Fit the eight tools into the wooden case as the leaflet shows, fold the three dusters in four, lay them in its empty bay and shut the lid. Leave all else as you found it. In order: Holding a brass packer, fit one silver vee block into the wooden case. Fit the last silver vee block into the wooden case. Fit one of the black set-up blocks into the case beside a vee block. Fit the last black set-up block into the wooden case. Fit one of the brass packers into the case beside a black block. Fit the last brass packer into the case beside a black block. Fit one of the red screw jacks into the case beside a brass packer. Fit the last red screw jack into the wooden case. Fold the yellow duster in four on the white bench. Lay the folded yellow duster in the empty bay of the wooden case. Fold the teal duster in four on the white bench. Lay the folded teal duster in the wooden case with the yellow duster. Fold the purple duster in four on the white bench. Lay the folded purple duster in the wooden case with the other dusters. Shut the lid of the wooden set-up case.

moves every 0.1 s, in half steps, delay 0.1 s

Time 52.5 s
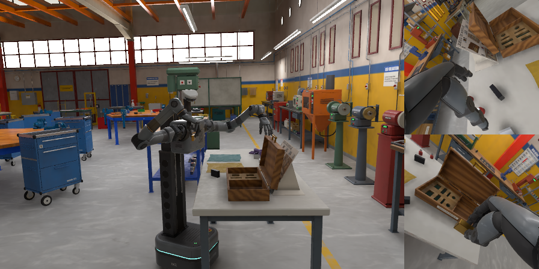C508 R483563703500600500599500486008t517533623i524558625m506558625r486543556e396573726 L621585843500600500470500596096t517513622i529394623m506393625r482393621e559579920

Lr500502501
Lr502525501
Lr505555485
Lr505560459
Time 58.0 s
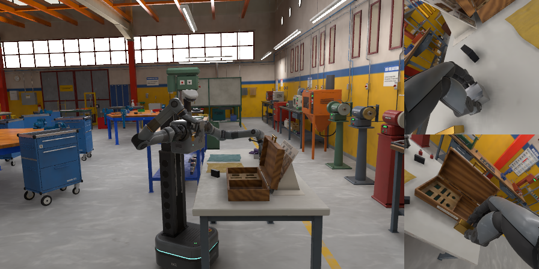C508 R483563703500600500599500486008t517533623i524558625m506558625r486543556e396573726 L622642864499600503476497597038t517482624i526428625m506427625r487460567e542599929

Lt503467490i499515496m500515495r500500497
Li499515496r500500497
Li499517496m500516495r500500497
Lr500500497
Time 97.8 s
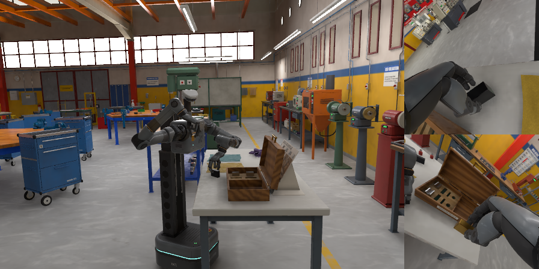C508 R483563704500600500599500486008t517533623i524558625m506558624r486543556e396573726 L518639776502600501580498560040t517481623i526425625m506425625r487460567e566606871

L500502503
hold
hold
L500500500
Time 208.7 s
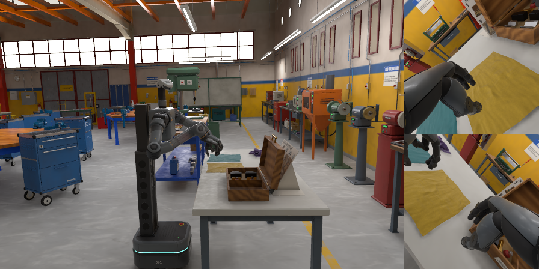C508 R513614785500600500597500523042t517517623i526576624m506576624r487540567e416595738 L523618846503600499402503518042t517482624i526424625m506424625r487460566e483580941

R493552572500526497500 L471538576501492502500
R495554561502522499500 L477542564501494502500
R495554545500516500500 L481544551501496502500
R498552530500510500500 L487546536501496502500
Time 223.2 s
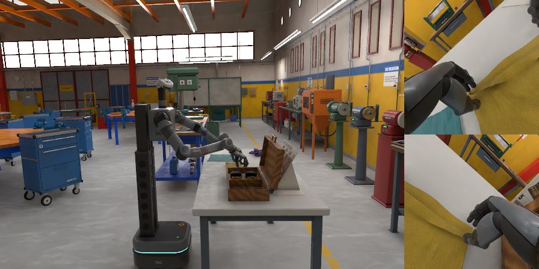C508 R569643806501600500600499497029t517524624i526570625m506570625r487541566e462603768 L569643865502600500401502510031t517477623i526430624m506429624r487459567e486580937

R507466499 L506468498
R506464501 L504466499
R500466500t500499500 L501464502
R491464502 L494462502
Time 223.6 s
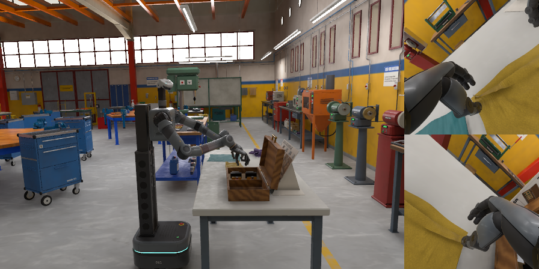C508 R570636805501600500600499497041t517518624i526576625m506576624r487541566e465601768 L570635864502600500401502510042t517483623i526424625m506424624r487459567e488576938

R483458501 L484460500
R477458500 L478458502
R476458502 L476456502
R476458502 L476458502
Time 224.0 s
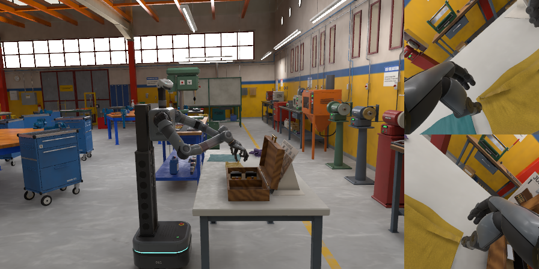C508 R567628806502600500600498497041t517518624i526576625m506576624r487541566e464601766 L567628865502600500401502510042t517483623i526424625m506424624r487459567e487574941

R477462500 L477462500
R483472501 L483472501
R488480502 L490480500
L496490501
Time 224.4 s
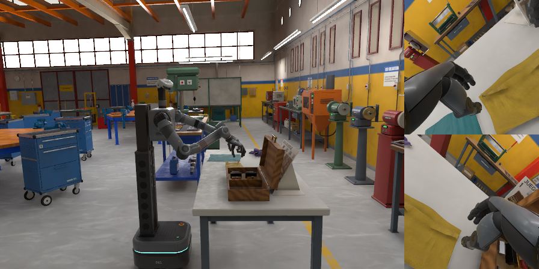C508 R563620806502600500600498497041t517518624i526576625m506576624r487541566e463601765 L562620865502600500401502510042t517483623i526424625m506424624r487459567e486571944

hold
hold
hold
R496510501t500504500i500497500m500497500 L499510498t500497500i500503500m500503500e502498499
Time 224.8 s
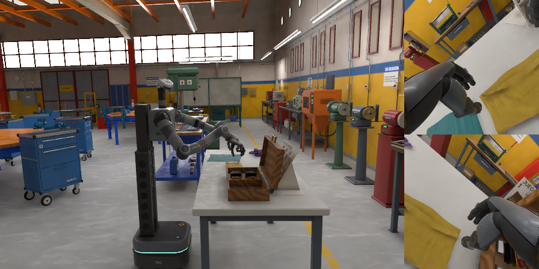C508 R562619806501600500600499497041t517518624i526576625m506576624r487541566e463601765 L562619865502600500401502510042t517483623i526424625m506424624r487459567e486571945

R493522501t500509500i499491500m500492500 L497522500500500503500t500492500i499508500m500508500e500502497
R489540499500500503500t500513500i499487500m500488500 L497540500t500488500i499512500m500512500e498510497
R485554497501500504500t500511500i499492500m500489500 L494554499501500504500t500490500i499511500m500511500
R483560498501500504500t500506498i500496499m500497499 L493560498501500504500t500492501i499505500m500505500
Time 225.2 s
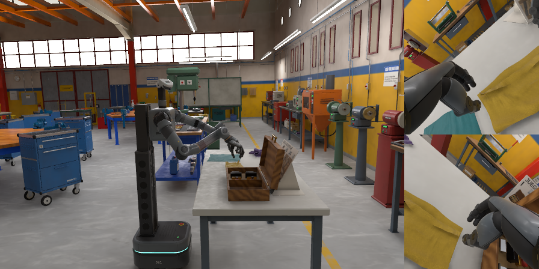C508 R561624806501600500600499497026t517525624i525568625m506569625r487541566e461602764 L561623865501600500401501510028t517476623i525431625m506431625r487459567e486572944

R482560499t500501500i500497500m500499500 L493560498501500504500t500498501i500503500m500503500
R484558500500500503500t500503499i500497499m500498499 L494560499t500498500
R486556498500500503500t501513497i499492498m500493498r500500498 L496554498500500503500t500498499i500503499m500503499
R493550498500500503500t500501500i500499500m500499500r500500501 L500548497t500498500i500501500m500501500
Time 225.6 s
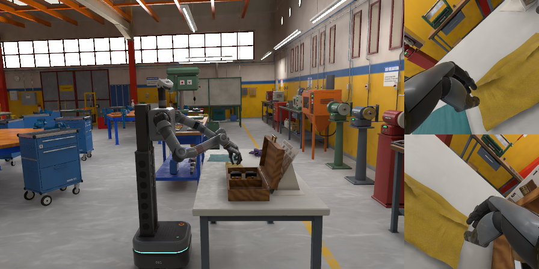C508 R557638805498600500600502497013t517532623i525562624m506563624r487541566e455606765 L560638865497600501401497510015t517469624i525438625m506438625r487459567e485578941

R500540500t500503499i500499500m500499500r500499500e496502498 L506538498
R510528500t499494502i500503501m500502502r500500501 L512528498
R516518500 L517516496
R522506503 L521506494
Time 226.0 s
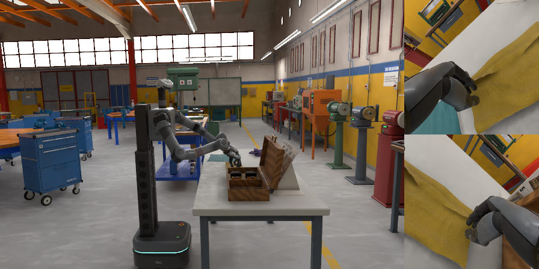C508 R557646805497600500600503497008t517536622i525560624m506561624r487540566e454607765 L561645864496600501401496510013t517468624i525439625m506439625r487459567e485581939

R524502501 L523502494
R527498502 L525500493
R527498502 L524498491
R525498506 L520498487e515494480
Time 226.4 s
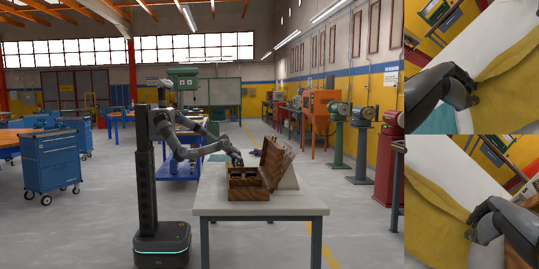C508 R562647806497600500600503497012t516533624i525561624m506562625r487541566e458605767 L566646863496600501401496510013t517468624i525439625m506439625r487459567e487581935

R520498509 L518500483
R517498512 L515498480
R515496516 L511498476
R515496516 L513496477
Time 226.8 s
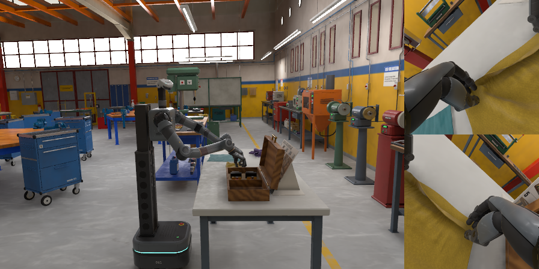C508 R567646807497600500600503497012t516533624i525561624m506562625r487541566e463604770 L570646859496600500401496510013t517468624i525439625m506439625r487459567e489580931

R518494513 L515494480
R522492505 L520490487
R523482500 L522484493
R512470496 L514470502
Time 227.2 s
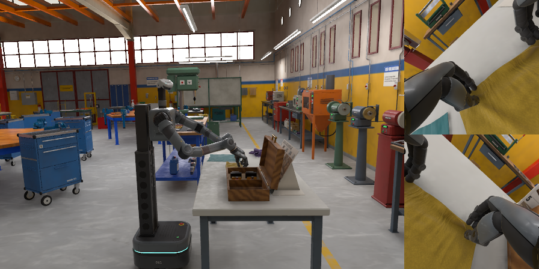C508 R571645810497600500600503497012t516533624i525561624m506562625r487541566e468601773 L574644855496600501401496510013t517468624i525439625m506439625r487459567e492579925

R498458494 L499458508
R485446491 L488448514
R480442491 L484442518e499474534
R478442489 L484440518e499470534
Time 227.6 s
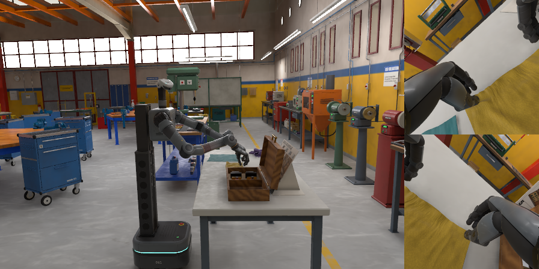C508 R571637809497600500600503497012t516533624i525561624m506562625r487541566e468600771 L574636857497600500401497510013t517468624i525439625m506439625r487459567e492577928

R481446489 L485444517
R485458491 L487458513
R491470495 L490472510
R496484498 L495486504
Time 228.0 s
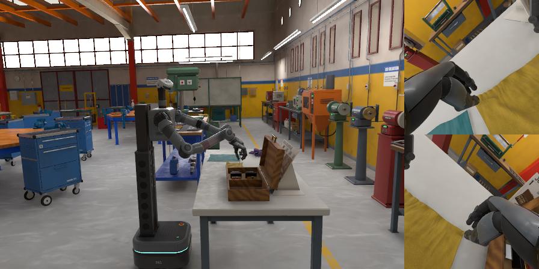C508 R567626807497600500600503497012t516533624i525561624m506562625r487541566e467600768 L571625860497600500401497510013t517468624i525439625m506439625r487459567e492572935

hold
hold
hold
R497500505500496500500t500497500i500503500m500502500 L500500500500504500500t500502500i500498500m500498500
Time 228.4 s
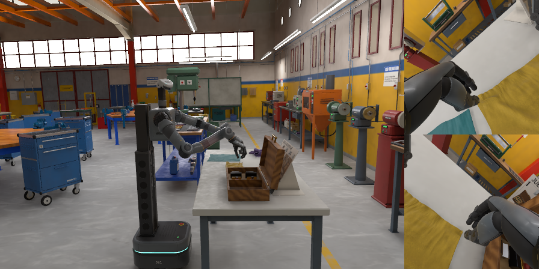C508 R567624806497600500600503497012t516533624i525561624m506562625r487541566e467599767 L571623861497600501401496510013t517468624i525439625m506439625r487459567e492571936

R493500511500492500500t500492500i501508500m500507500 L500500503500508500500t500508500i501492500m500492500
R490502516499486498500t500491500i501508500m500508500 L500500503500516500500t500509500i501492500m500492500
R487502523499480498500 L500502503499522498500
R485500530499474498500 L500502503499528498500
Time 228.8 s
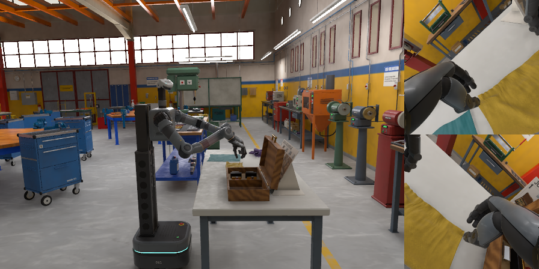C508 R566624808497600500600503503024t516527624i525568624m506568625r487541566e466600767 L571623861497600501401496517025t517473624i525433625m506432625r487459567e491571937

R482500532499470498500 L501504504499532498500i500499500
R481502533498470497500 L502502503499534498500
R479504535498470497500 L501502504498536501500
R480502536498470497500 L501502504498536501500
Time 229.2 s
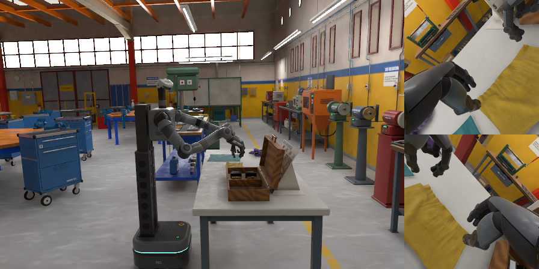C508 R562624815499600498597501523030t516523624i526570624m506570625r487541566e465600766 L571624861498600501408498539030t517477624i526430625m506430625r487459567e490569940

R482500535499470498500 L500502503499534498500
R482500535499470498500e503492490 L500504503499534498500e502482506
R482500535499468498500 L501504504499534498500
R481502533498470497500 L502502503499534498500
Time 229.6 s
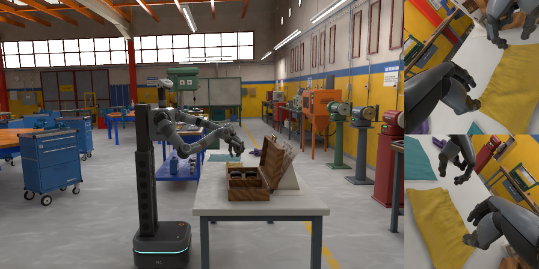C508 R558624823502600496589500545030t516523624i526570624m506570625r487541566e465599764 L571625862498600500421498561030t517477624i526430625m506430625r487459567e490566942

R480502536498470497500 L500504503500534500500
R480502536499470498500 L501502504500536500500
R481502533499470498500 L501502504500536500500
R481502533499470498500 L501502504499534498500
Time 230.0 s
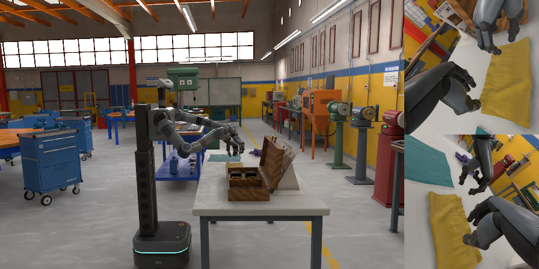C508 R554625830505600495577500564030t516523624i526570624m506570625r487541566e466598764 L571625863499600500440499580030t517477624i526430625m506430625r487459567e491564941

R482500535498468497500 L500502503499534498500
R482500535498470497500 L501504504500534500500
R481502533499470498500 L501502504500536500500
R481502533499470498500 L500504503500536500500
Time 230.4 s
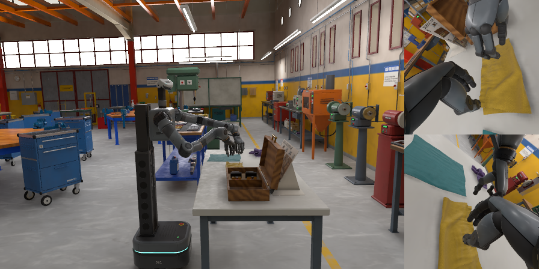C508 R550625839508600495558500581030t516523624i526570624m506570625r487541566e468597764 L571626864500600500465500594030t517477624i526430625m506430625r487459567e493565937

R482502535499470498500 L501502502499534498500
R485504535499470498500 L502504503499532498500
R487508536499474498500 L500508503499528498500
R493514536499478498500 L500514503500520500500
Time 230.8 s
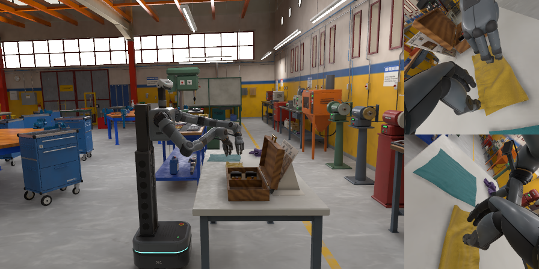C508 R547626845510599496540500591030t516523624i526570624m506570625r487541566e470595765 L572627864500600499486501599030t517477624i526430625m506430625r487459567e495566933

R500522538500482500500 L500522503500512500500
R506526539502486499500 L500526500500506500500
R508530539502488499500 L501530502
R510532541502488499500 L500530500
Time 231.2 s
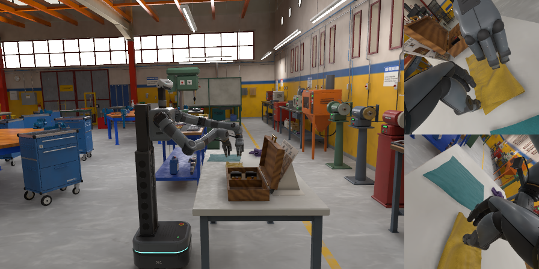C508 R547631855512599497526500597030t516523624i526570624m506570625r487541566e474595772 L572632865500600498497502600030t517477624i526430625m506430625r487459567e496568928

R510534541502488499500 L500532500
R510532538502490499500 L500530500e504506489
R509530534502492499500 L500530500
R507528525500494500500 L500526500
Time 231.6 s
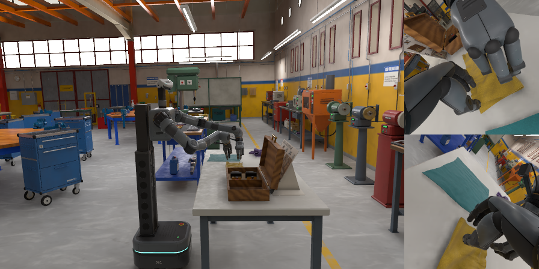C508 R549637862512599499519499598030t516523624i526570624m506570625r487541566e477595778 L572638865500600498497502600030t517477624i526430625m506430625r487459567e496570926

R505526516500496500500 L500524500
R502524509 L500522500
R498524501 L500520500
R499520498 L500518500
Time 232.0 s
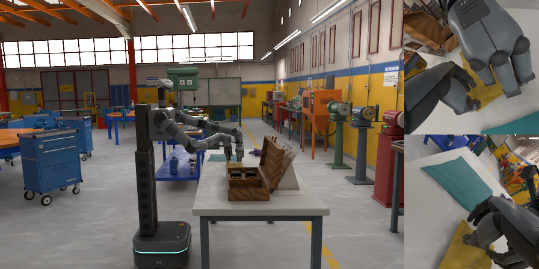C508 R550643866512599499515499599030t516523624i526570624m506570625r487541566e478595782 L572643865500600498497502600030t517477624i526430625m506430625r487459567e496572924

R500516500 L499514498
R500512500 L498510501
R500508500 L500506500
L500502500
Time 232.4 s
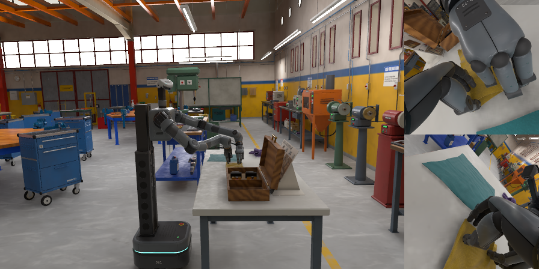C508 R550647866512599499515499599030t516523624i526570624m506570625r487541566e477595783 L572647865500600498497502600030t517477624i526430625m506430625r487459567e496573922

hold
hold
R500502500 L500502500
R500504500 L500504500
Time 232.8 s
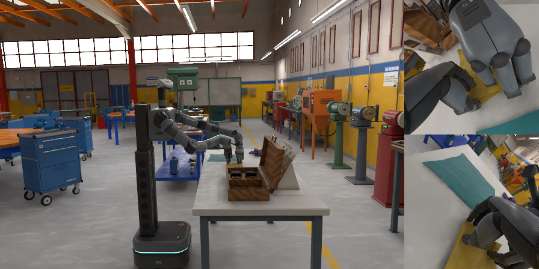C508 R550647866512599500515499599030t516523624i526570624m506570625r487541566e477596783 L572647865500600498497502600030t517477624i526430625m506430625r487459567e496573922

Ri500501501
hold
Lm500499500
hold
Lt499499499
R500502500 L500506500
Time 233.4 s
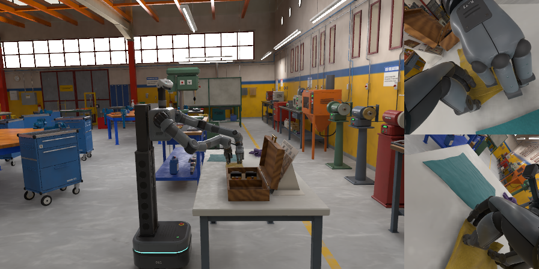C508 R549648866512599499515499599030t516523624i526571625m506570625r487541566e477596783 L572647865500600498497502600030t517477624i526430625m506430624r487459567e496573922

R500504500i500499499
L500506500
Rt501500500
hold
Lt500501501
Rt501502500i500499500m500498500 Lt500499501i500502500m500501501
Rt501509498i500497499m500495498r500500499 Lt501492499i500504499m500503499r500500499
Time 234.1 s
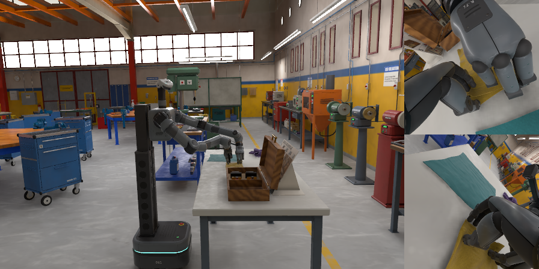C508 R549648866512599499515499599030t516523624i526570624m506570625r487541566e477596783 L572647865500600498497502600029t516476623i526430625m506430624r487459567e496574922

Rt502519495i499492498m500491496r500500497 Lt502482495i499510497m500509497r500500497
Rt503524492i499489497m500488495 Lt502477493i499512497m500511496
Rt502516495i499492498m500492498r500500497 Lt501487496i499507498m500507498r500500497
Rt500504499i500497500m500497500r500500497 Lt500499501i500502501m500501501r500500497
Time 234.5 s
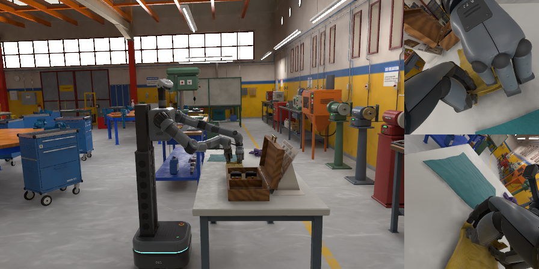C508 R550648866512599499515499599002t518542618i525562623m506559621r487541563e477596783 L572648865500600498497502600001t518458619i525440622m506441621r487459564e496574921

Rt501502501i500496500 Lt500504502
R500500500t500499501i500497500m500501501r500500497 Lt500505502i500499501r500500497
Rt501504499i500494499m500498500 Lt500502501i500501501m500501501r500500497
Rt501501501i500496500m500499501r500501497 Lt500502501i500500501m500500501
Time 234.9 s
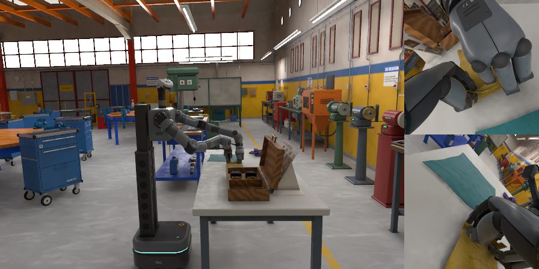C508 R549648866512599500515499599003t517541620i525562623m506559622r487541560e477596783 L572648865500600498497502600005t518462621i525441623m506440623r487459560e496574921

Rt501502500i500496499m500498500 Lt500500501m500500501r500499498
Rt501508498i499493498m500496499r500501498 Lt500494498i500503499m500503499
Rt501511496i499491497m500494498r500501499 Lt501492498i500504499m500504499r500499499
Rt502515494i499490497m500493498r500501499 Lt501485494i499508497m500508497
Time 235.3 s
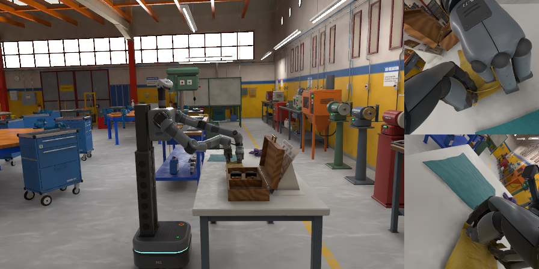C508 R549648866512599500515499599000t517542620i525560623m506556622r487542558e477596783 L572647865500600498497502600002t518460621i524443623m506442623r487458558e496574922

Rt503515494i499490497m500494498 Lt502484494i499509497m500508497r500499499
Ri499491497m500493497 Lt502484493i499510497
Rt503516493i499491497 Lt502484493m500507497
Lt502483493i499511496m500507497
Rm500492497 Lm500508497
Li499511496r500500499
Rt504517493i499491497 Lt502482492
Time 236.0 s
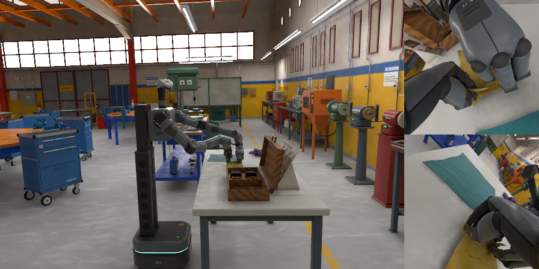C508 R549648866512599499515499599000t516543621i524556623m506554622r486543557e477596783 L572647864500600498497502600000t518458621i524443624m506446623r486457557e496574921

Li499512496m500508496
hold
Rm500492496
Rt504518492i499490496m500491496 Lt502481492m500508496
hold
R502500499 L501500502i499512495
R500496497 L500496500m500509496
R501488494 L500488497
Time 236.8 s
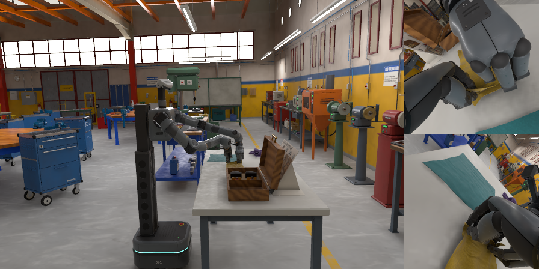C508 R550647866512599499515499599000t516543621i524556623m506554623r486543557e477596783 L572647864500600498497502600000t517458622i524444624m506446623r486457556e496574922

R499480493 L501480494i499513495
R498474494 L499474493
R498474494 L498474491
R499474493500498500500 L500474490t503481491
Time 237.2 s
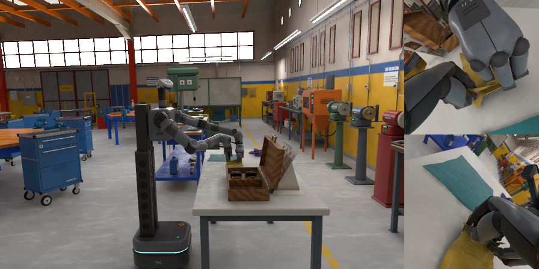C508 R549643865512599499515499599000t516543621i524556623m506554623r486543557e477595781 L572643863500600498497502600000t517458622i524444624m506447623r486457556e496572923

R499474493 L501474492
R499476493 L501474494
R499476493 L501476494
R498482494 L501482494
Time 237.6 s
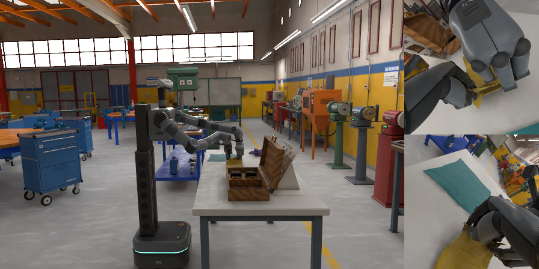C508 R549638863512599500515498599000t516543621i524556623m506554623r486543557e478594779 L572637862500600498497502600000t517458622i524444624m506447623r486457556e497570925

R499488496 L499488496e504488502
hold
hold
hold
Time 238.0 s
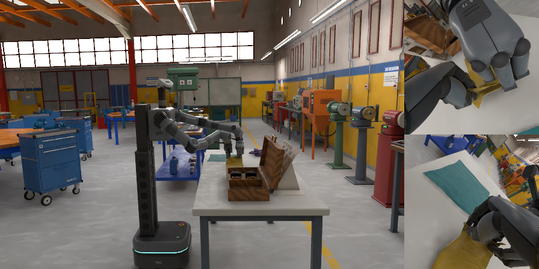C508 R550636862512599500515499599000t516543621i524556623m506554623r486543557e478593778 L572635861500600498497502600000t517458622i524444624m506447623r486457556e497568925

hold
R498498497 L499498496
R498494491 L500494490
R499488483 L499486483
R497482477 L498482476500498500500
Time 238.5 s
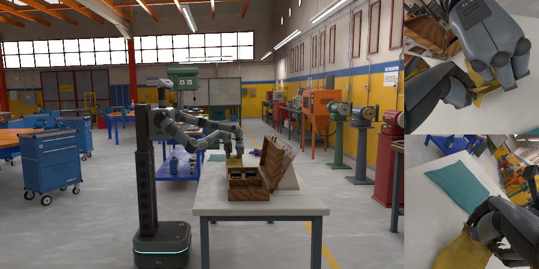C508 R549635862512599499515499599000t516543621i524556623m506554623r486543557e478593778 L572635860500600498497502600000t517458622i524444624m506447623r486457556e497568925

R496478470 L499478470
R497476467 L499476467500498500500
R495474465 L498474466500498500500
R495474465 L498474466500496500500
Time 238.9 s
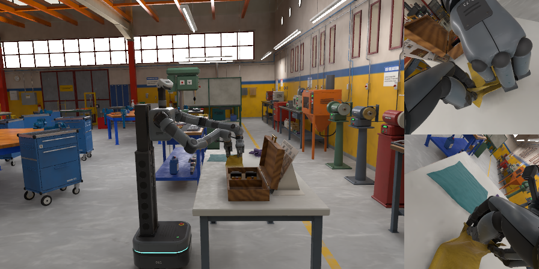C508 R549631856513599500515498599000t516543621i524556623m506554623r486543557e477592773 L571630854500600498496502600000t517458622i524444624m506447623r486457556e498567923

R497474464 L498472466
R495474465 L498474466500498500500
R495478465 L498478466500498500500
R497484464 L500484464499496498500
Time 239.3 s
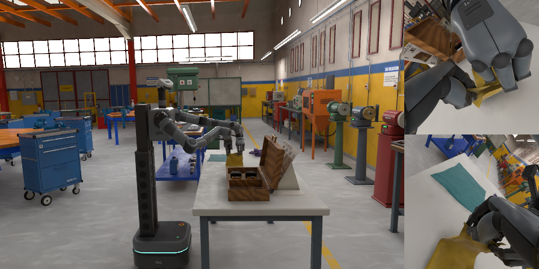C508 R548625848512599500515498599000t516543621i524556623m506554623r486543557e475591767 L571625847500600498494502600000t517458622i524444624m506447623r486457556e500565921

R496492463 L500490462
R497500461 L499500463497496500500
R497506461 L500506462497496500500e505498478
R496512460 L500512462497496500500
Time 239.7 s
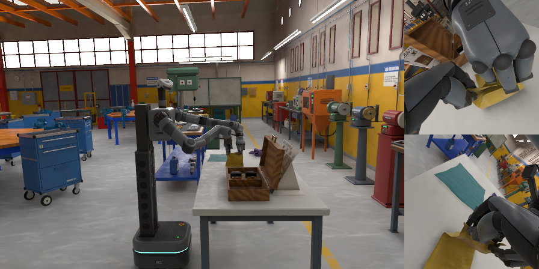C508 R548623840512599500515498599000t516543621i524556623m506554623r486543557e473591762 L570623838500600497491503600000t517458622i524444624m506447623r486457556e501565917

R496514460 L499514460496496498500
R498514458 L500516462496496498500
R496514460 L500516462497496500500
R496516460 L500514462497496500500
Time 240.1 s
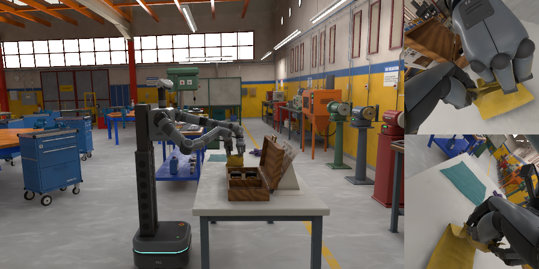C508 R547626831512599500515498599000t516543621i524556623m506554623r486543557e469591757 L570625830501600495489505599000t517458622i524444624m506447623r486457556e501566912

R499516463 L501516463496496498500
R497518464 L499518467498496497500
R496522470 L500522472499496498500
R496522473 L500522474497496500500
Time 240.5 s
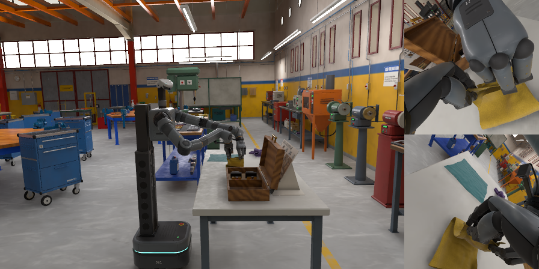C508 R547630822512599500515498599000t516543621i524556623m506554623r486543557e465591753 L569629821501600493486507599000t517458622i524444624m506447623r486457556e501568904

R497524474 L500522474
R497524474 L501524476496496498500
R497524474 L503524478
R497524474 L501524479
